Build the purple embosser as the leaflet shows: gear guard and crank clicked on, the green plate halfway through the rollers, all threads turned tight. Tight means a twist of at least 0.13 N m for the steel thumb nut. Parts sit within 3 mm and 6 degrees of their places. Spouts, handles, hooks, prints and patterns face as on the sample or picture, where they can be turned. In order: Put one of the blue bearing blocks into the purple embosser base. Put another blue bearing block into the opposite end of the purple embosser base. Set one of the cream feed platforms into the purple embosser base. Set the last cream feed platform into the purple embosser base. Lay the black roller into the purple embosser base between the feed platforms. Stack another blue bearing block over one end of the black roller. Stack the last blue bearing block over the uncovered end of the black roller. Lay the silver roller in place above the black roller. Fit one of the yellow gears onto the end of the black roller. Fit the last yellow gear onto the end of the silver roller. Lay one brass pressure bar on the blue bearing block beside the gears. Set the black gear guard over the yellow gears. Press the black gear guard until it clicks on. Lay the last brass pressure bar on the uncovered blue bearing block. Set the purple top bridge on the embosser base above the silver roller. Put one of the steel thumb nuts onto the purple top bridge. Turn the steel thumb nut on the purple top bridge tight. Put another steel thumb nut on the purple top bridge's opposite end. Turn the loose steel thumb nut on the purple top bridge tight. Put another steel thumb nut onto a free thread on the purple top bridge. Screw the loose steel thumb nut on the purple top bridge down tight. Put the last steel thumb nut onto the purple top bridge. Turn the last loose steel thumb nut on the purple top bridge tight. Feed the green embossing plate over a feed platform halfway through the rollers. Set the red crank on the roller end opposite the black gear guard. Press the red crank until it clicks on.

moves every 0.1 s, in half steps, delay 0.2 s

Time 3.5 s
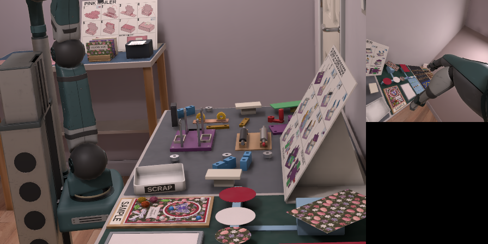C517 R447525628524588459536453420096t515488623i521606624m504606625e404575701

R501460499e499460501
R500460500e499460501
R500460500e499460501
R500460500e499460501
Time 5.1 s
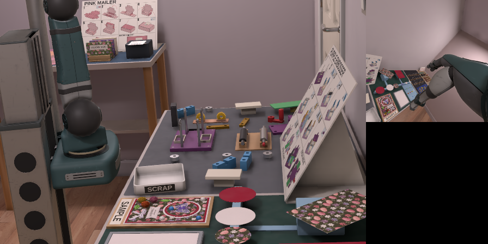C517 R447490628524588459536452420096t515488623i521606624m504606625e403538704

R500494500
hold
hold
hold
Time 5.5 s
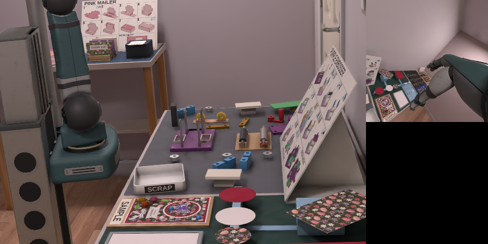C517 R447488628524588459536452420096t515488623i521606624m504606625e403537704

Rm500498500
Ri498500500m500481499
Ri496500500m500456485
Ri495500500m501444462
Rm502457456
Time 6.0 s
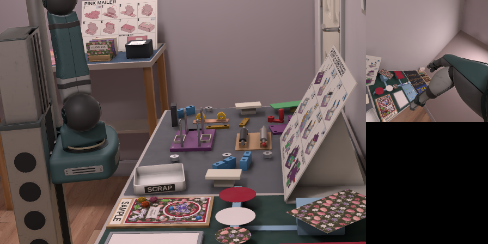C517 R447488628524588459536452420096t515488623i520606624m504595625e403537704

Ri498500500m502480467
hold
Rm501498493
Rt500501500i499499500m500500495
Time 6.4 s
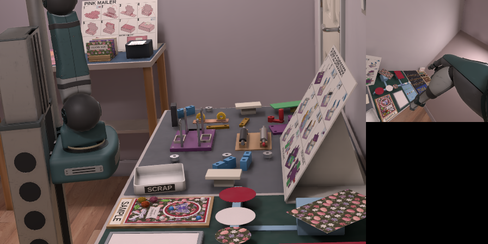C517 R447488628524588459536452420071t515488623i516605624m506544579e403537704

R506506494501498501500t500510501i499494501
R515516484502496504500t500506502i500494502
R529534470504494507500t500521503i500479503m500500497
R543550458507490510500t500507502i500492502m500500499
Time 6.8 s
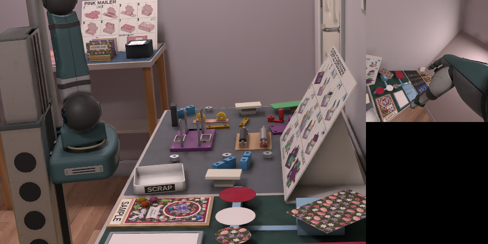C517 R447489627524588460537453420064t515493624i515601625m506543574e403537704

R555562450507488510500t500519501i500481501m500500498
R562570449507486513500t501528498i502474498m500500497
R561576453507486513500t501531497i502470497
R561578459507486513500t500492499i500510499m500500502
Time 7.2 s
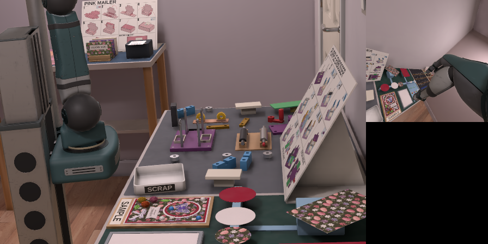C517 R457501618520592466546460421040t515509627i515584628m506544572e403536702

R560582466507486513500t499475499i498526499m500499503
R560584472507486513500t499470499i498530499
R559586479507484513500m500500502
R559588484506484511500
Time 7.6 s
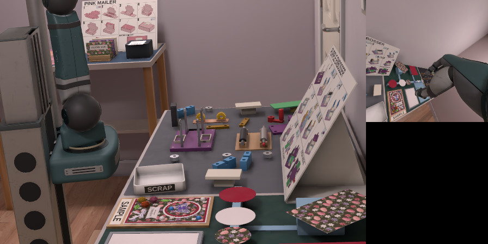C517 R470518609514595473558470424040t515509626i515586626m506543573e404536698

R556592490506484511500m500501501
R554592496506484511500
R551594501506484511500
R550596509505484513500
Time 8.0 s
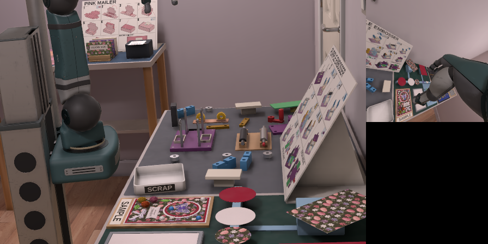C517 R483540606507598479570481432056t515498624i515596625m506543574e406535695

R546596513505484513500
R543598519503482511500
R539598526503482511500
R533596532503482511500
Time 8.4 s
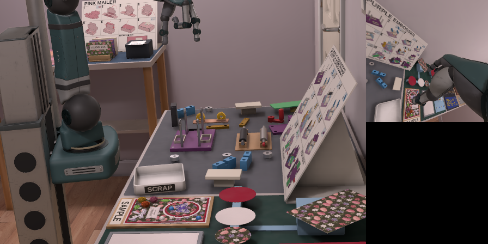C517 R492562608500599483580490441056t515498624i515596625m506544574e407535693

R529596536503482511500
R527596539503482511500
R521596545502482510500
R515596548502482510500
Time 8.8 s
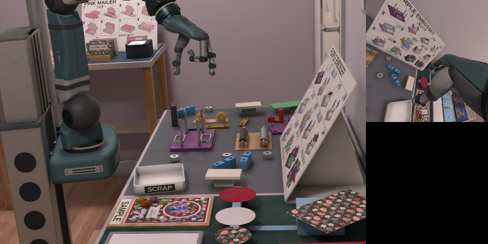C517 R498580614494599484587497451056t515498624i515596625m506544574e407535692

R511590549502482510500
R508586549502482510500
R504570542502486507500
R502546530502490504500
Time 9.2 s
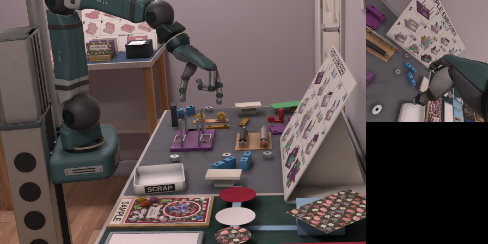C517 R500601624489598484593505463056t515498624i515596625m506544574e407535691

R500524517
R502510507501498501500
hold
hold
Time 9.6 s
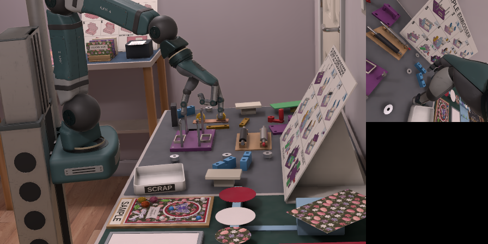C517 R500610629487598484595508469056t515498624i515596625m506544574e407535691

hold
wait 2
R500500500e501494499
Re501488499
Re503486497
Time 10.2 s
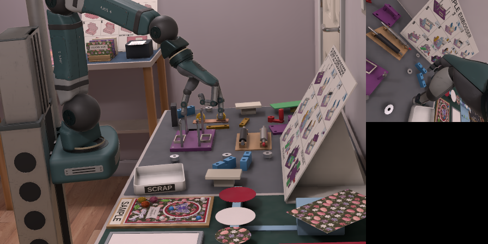C517 R500610629486598484595508469056t515498624i515596625m506544574e408535691

Re503482497
Re506474497
R500500500e503482497
Re508464494
Re510458493
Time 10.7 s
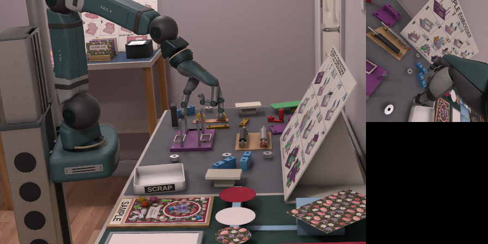C517 R500610629486598484595508469056t515498624i515596625m506544574e408533691

R500504500e510466493
Re508472494
Re508470494
Re510468493
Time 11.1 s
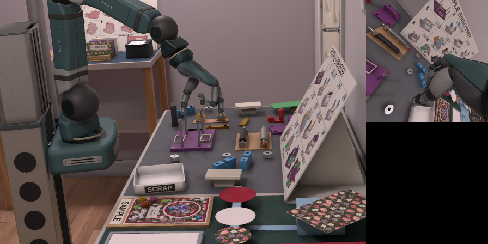C517 R500610629486598484595508469056t515498624i515596625m506544574e410527690

Re513466493
Re514464491
Re515462490
Re517460488
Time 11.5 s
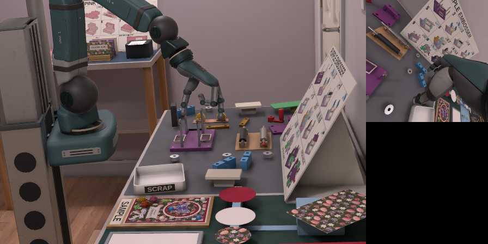C517 R500610629486598484595508469056t515498624i515596625m506544574e413518687

Re519460488
Re519460488
Re521462487
Re521462487
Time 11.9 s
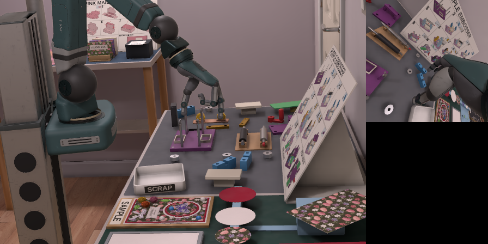C517 R500610629486598484595508469056t515498624i515596625m506544574e416512686

Re522462485
Re524462484
Re525462482
Re526464484
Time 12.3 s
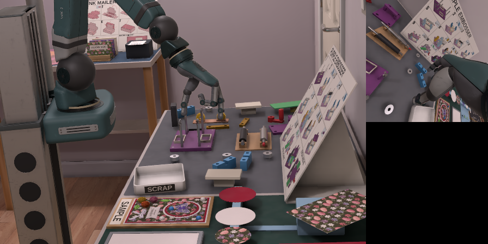C517 R500610629486598484595508469056t515498624i515596625m506544574e420503682

Re526466484
Re528466482
Re529466481
Re531466479
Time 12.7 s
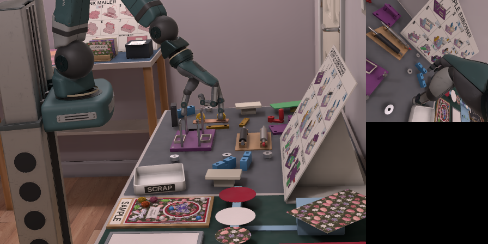C517 R500610629486598484595508469056t515498624i515596625m506544574e426495679

Re531468479
Re531470479
Re531472479
Re531472479
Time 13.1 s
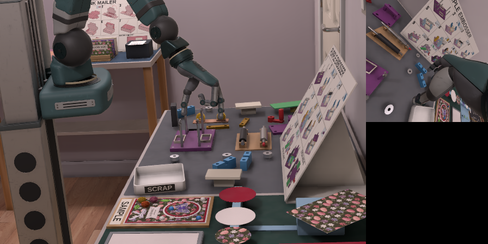C517 R500610629486598484595508469056t515498624i515596625m506544574e432488674

Re532474478
Re532474478
Re532476478
Re532478478
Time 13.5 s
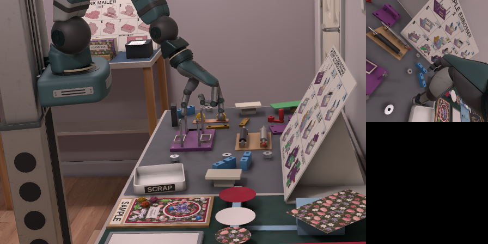C517 R500610629486598484595508469056t515498624i515596625m506544574e439482670

Re532480478
Re531480479
Re531482479
Re529484481
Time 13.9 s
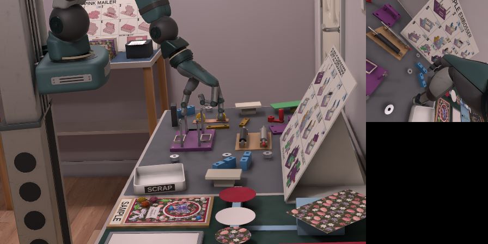C517 R500610629486598484595508469056t515498624i515596625m506544574e446477665

Re525486482
Re521490487
R500498500e517490488
Re515492490
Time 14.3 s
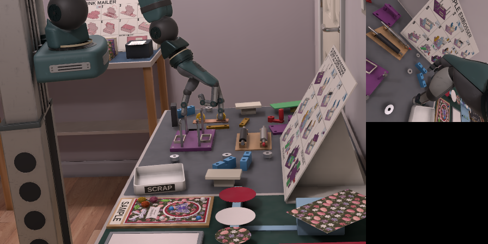C517 R500610629486598484595508469056t515498624i515596625m506544574e452474661

Re514494491
Re513494493
hold
Re508496494
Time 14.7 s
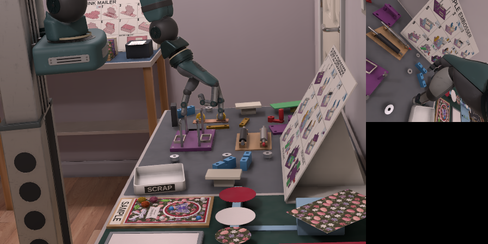C517 R500610629486598484595508469056t515498624i515596625m506544574e456472658

hold
R500498500
Re503498497
hold
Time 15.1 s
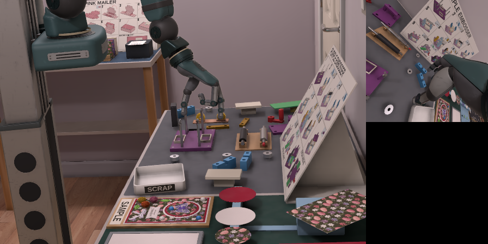C517 R500610629486598484595508469056t515498624i515596625m506544574e458471657

hold
hold
hold
B500500501
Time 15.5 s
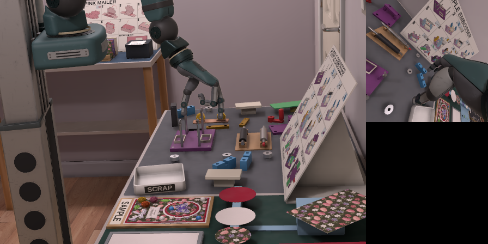C517 R500610629486598484595508469056t515498624i515596625m506544574e458471657

B499500507
B498500516
B497500526
B495500535
R501500501 B494500544
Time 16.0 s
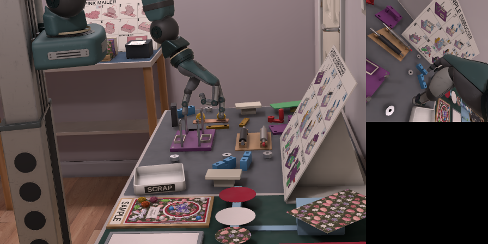C517 R502610633487598484596508472056t515498624i515596625m506544574e459471660

B493500552
B492500559
B491499565
R499498501 B491499570
